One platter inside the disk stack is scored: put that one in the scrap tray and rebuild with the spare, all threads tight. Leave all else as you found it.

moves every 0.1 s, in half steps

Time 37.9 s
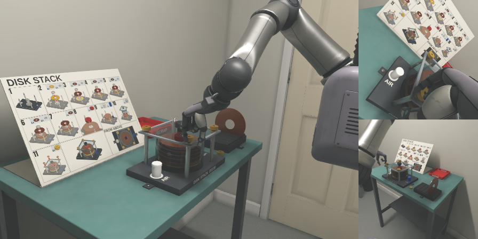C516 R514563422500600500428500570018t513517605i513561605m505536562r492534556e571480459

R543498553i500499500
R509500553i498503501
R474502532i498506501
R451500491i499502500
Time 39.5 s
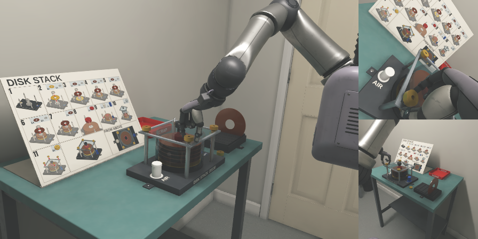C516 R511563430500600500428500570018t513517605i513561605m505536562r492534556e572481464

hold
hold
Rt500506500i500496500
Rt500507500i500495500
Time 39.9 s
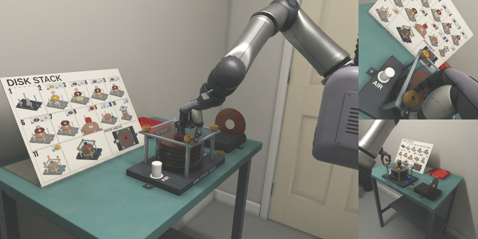C516 R511562430500600500428500570017t513518605i513561605m505536562r492534556e572481464

Ri500495500
Rt500506500i500495500
Rt500504499i500496499
Rt500509497i501491497m500500498r500500498
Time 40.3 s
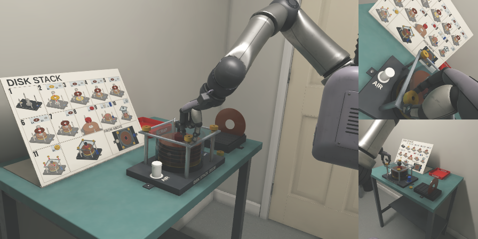C516 R511562430500600500428500570011t513523605i513557606m505536562r492534556e572481464

Rt501514495i502486495m500500497
Rt501514495i502486496r500500497
R500498500500496500500t502514496m500500497
R502496499500480500500m500500497r500500498
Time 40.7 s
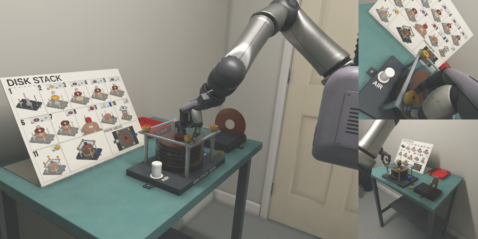C516 R511562430500600500428500569009t513524604i513556605m506536559r492534553e572481464

R502496499500460500500r500500498
R502496499500430500500m500500497r500500498
R500498500500410500500
R500498500500412500500i502486496m500500498r500500498
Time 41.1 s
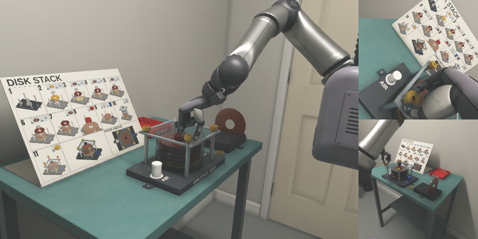C516 R511562430500600500408500539009t513524604i513556605m506537555r492534551e576482472

R502496499501428502500
R500484497501456502500m500501498r500501498
R499472496
R486464488500496500500
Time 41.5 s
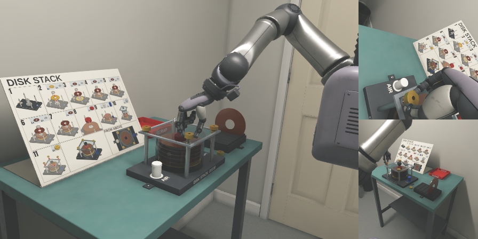C516 R511560430500600501400499507010t513524604i513556605m506537553r492535549e580483480

R471470477499504498500t501514496r500501499
R445504459499506498500
R423542442500508500500
R408570431500510500500
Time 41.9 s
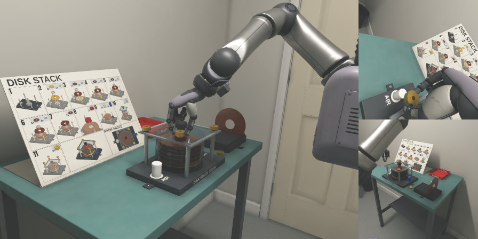C516 R503559424500600500400500510010t513524604i513556605m506538553r492536548e573485473

R402578428500510500500
R404578429498510501500
R408580431500510503500
R418586439500508503500e436600423
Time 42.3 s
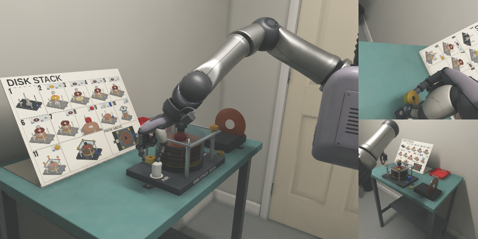C516 R486573412501600500401501516010t512524604i513556605m506538553r492536548e558498457

R433594450501506502500e449614443
R459590471e463608470
R482576489e481584494
R496554498500502503500e490558503
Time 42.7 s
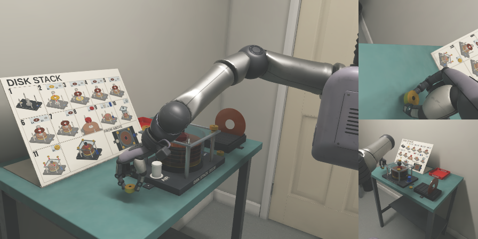C516 R477587405501600500402501518010t512524604i513556605m506538553r492536548e551516450

R502534499e495540506
R502518499
hold
hold
